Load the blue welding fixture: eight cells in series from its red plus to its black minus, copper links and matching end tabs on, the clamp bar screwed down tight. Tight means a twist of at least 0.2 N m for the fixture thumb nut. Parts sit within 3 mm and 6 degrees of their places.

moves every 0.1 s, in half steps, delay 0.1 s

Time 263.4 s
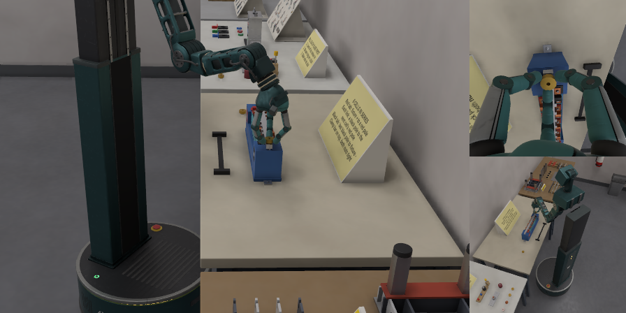C526 R535677649500600500414500551029t500478651i521512652m481511652e473634702

Rt500497501m497502501
Rm499500501
hold
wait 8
R499482503
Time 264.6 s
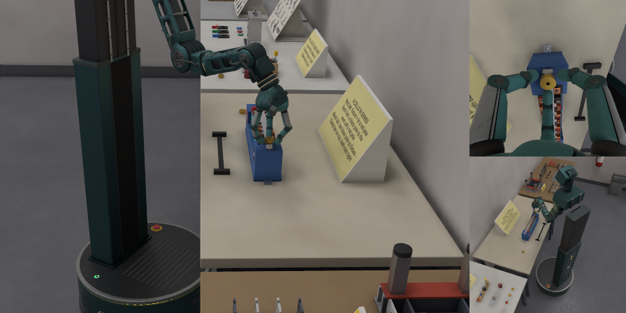C526 R535677649500600500414500551036t500474652i523513652m477513653e473634702

R499464503
R501454511500494500500
R501458527500486500500t500497500i502501500m498501500
R501466561501470502500t500496500i503502500m497502500
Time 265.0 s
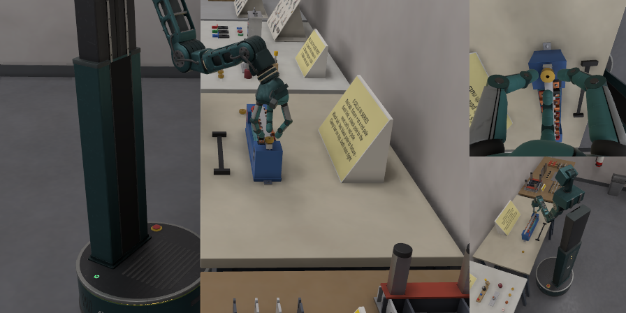C526 R535669652500600500412500547036t500474652i523513652m477513653e474633702

R500478593502454504500
R500488618502440504500
R501494632502432504500
R499498637502426504500
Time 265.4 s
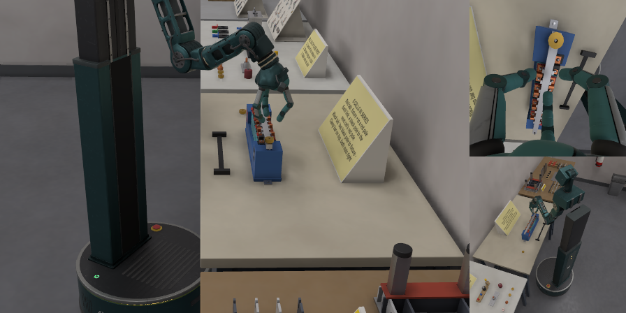C526 R535665675498600499400498509043t500470652i526515652m474515653e471637710

R499500637501424502500
R497504638501422502500
R496506639499418503500
R495506637500414500500
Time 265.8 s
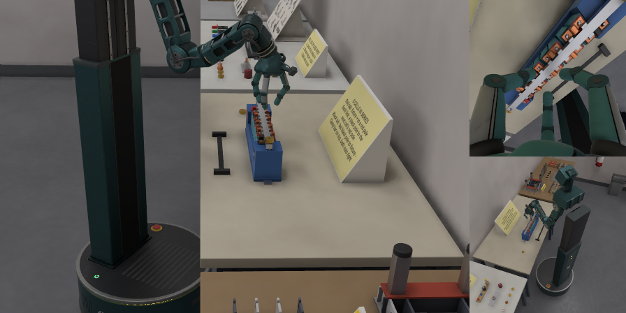C526 R535666700497600497408496461043t500470652i526515652m474515653e467640719

R495508637499414498500
R491514639499412498500
R487520636501412497500
R483530632502414499500
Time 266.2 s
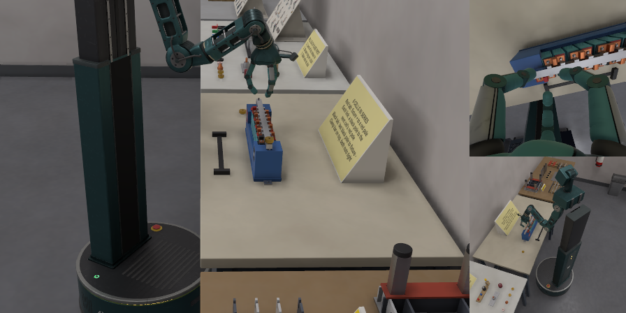C526 R533668728501600494449495414043t500470652i526515652m474515653e466641727

R480542627503418501500
R474558621504424503500
R470572612506430506500
R464584606506434506500
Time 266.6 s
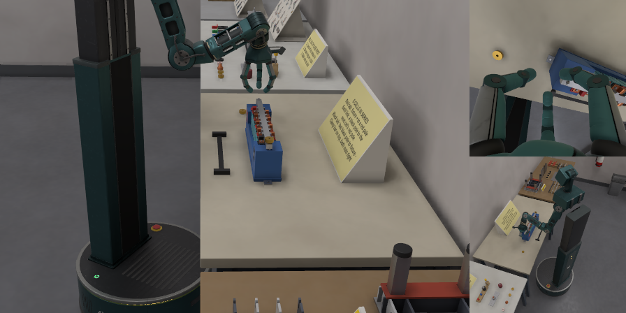C526 R529677754504600496504496400043t500470652i526515652m474515653e465641732

R464586597506440506500
R464582585505450504500
R468572572504458503500
R475554555504468503500
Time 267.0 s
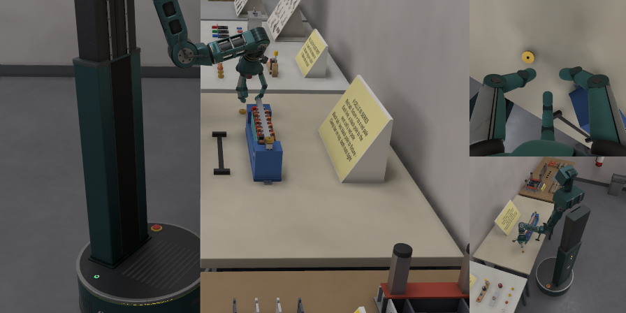C526 R521694773501600499543499410043t500470652i526515652m474515653e466640737

R483536536503480501500
R491518516503490501500
R497506504
R500500500
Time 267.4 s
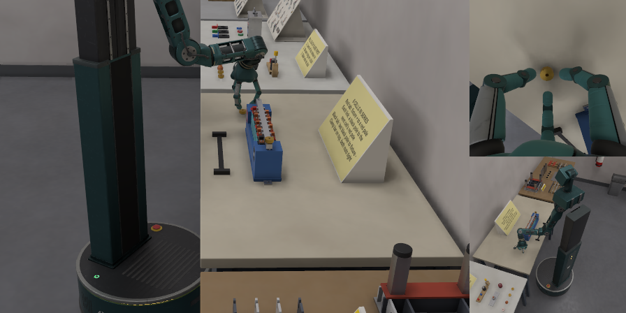C526 R518701780500600500555500416043t500470652i526515652m474515653e467640739

hold
R500502500
R500514500
R500528500
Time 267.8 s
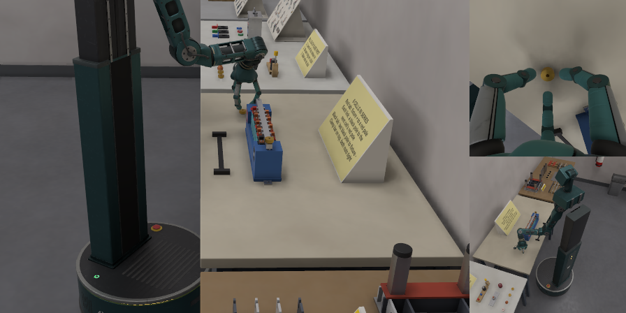C526 R518702780500600500554501416043t500470652i526515652m474515653e467640739

R500530500
R502524499499500498500t500503500i498499500m503498500
R500516500t500505500i496498500m505497500
R500508500t500505500
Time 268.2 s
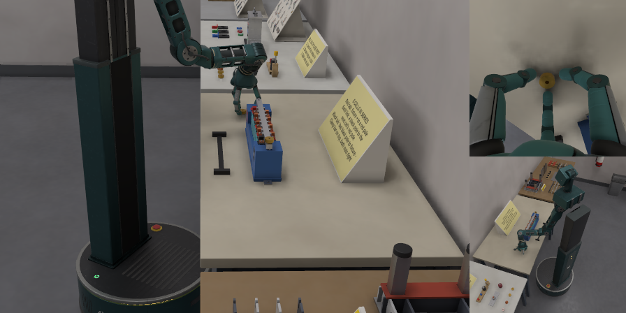C526 R518707780500600500554500416039t500472652i524514652m476514653e468639740

Rt500505500i496498500m505497500
Rt500505500i496498500m505497500
Rt500505500i496498500m505497500
Rt500505500i496498500m505497500
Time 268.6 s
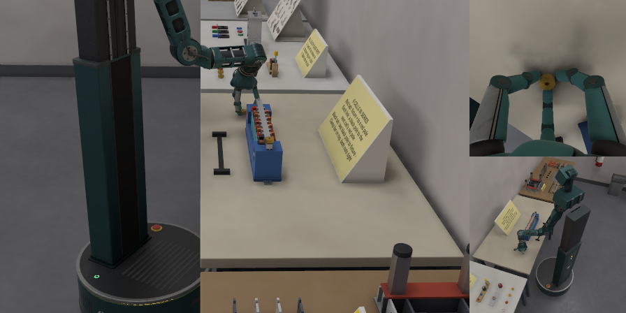C526 R518708780500600500554500416027t500479652i520512652m482511653e468639740

Rt500505500i496498500m505497500
Rt500499500i496498500m500500499
Rt500499499i496498500m500500499
Rt500504498i497498498m505497497
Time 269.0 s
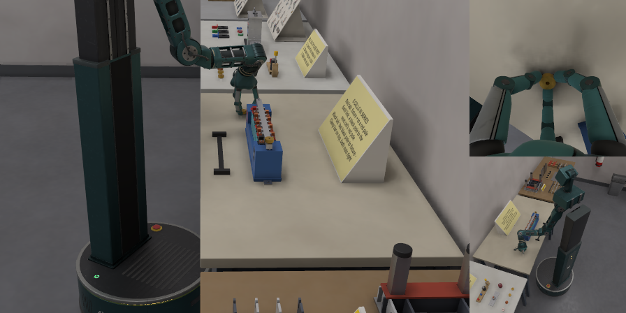C526 R518708780500600500554500416024t500479653i517510653m482510653e468639740

Rt500509497i494497497m510494496
Rt500509497m510494496
Ri494496497
R500490500m509494496e501488502
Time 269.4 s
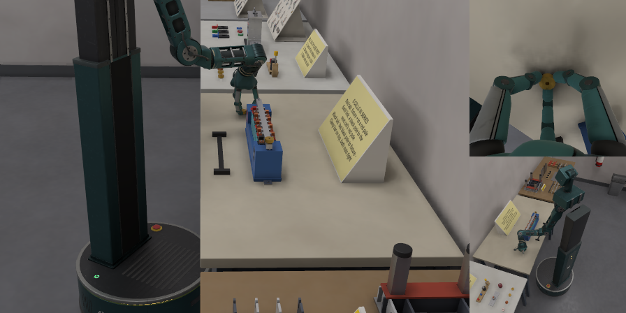C526 R518708780500600500554500416021t500481652i516510652m484509652e468639739

R500474500t500508497m509494496e501472502
R500456500i493496497m509494496e500460500
R500448500i493496496m509494496e500456500
R500448500m509494496e500456500
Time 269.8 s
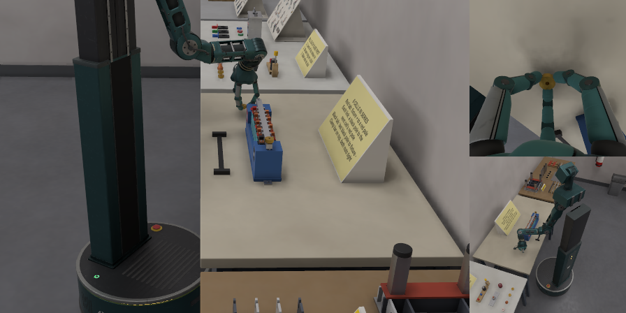C526 R518698780500600500555500416021t500481653i516509652m484509653e468632739

R500456500i493495496m509493495e501456502
R500468500t500509496m510493495e503458501
Rm510493496
Rm509493496
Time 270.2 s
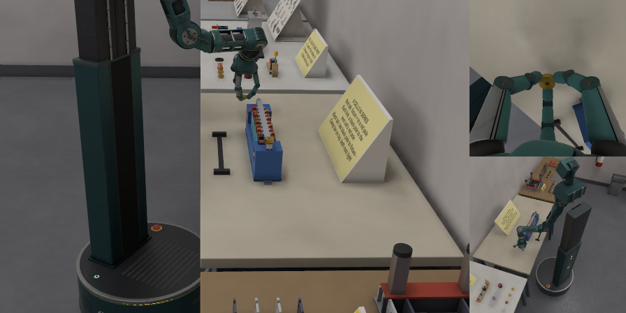C526 R518693780500600500554500416021t500481653i516509652m484509653e468624740

Rm509493496
Rm509493495
Ri493495497m509493495
R499496498i493495497m509493495
R501482493500502500500i493495497m509492495
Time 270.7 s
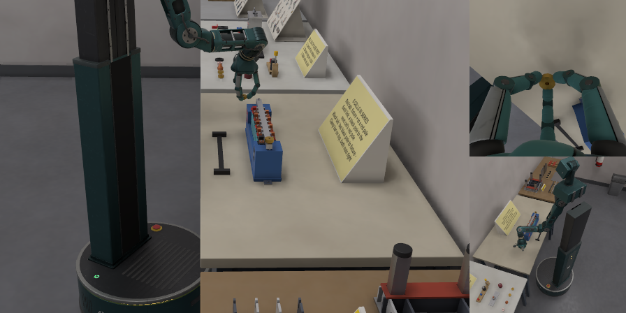C526 R518693780500600500554500416021t500481652i516509652m484509653e468625739

R506466481501506502500i493495497m509492495
R516454457501516502500i493495497m509492495
R524450430499524503500i493495497m509492495
R527448408498530501500i493495496m509492494
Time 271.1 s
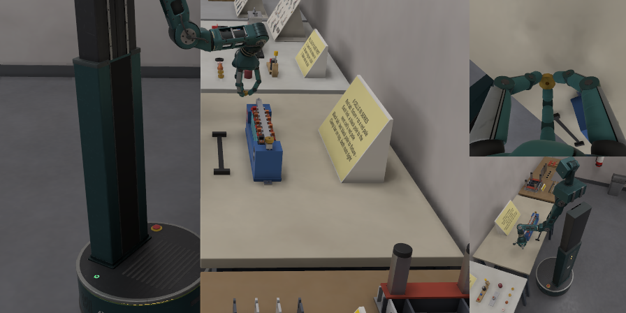C526 R521684772499600500546501411021t500481652i516509652m484509653e466626736

R532444396499534498500t500510496i492494495m511491494
R532444392499536498500i491494495m511491494
R531450393499536498500i492494496m511491494
R525464400497536499500i492494496m511491494
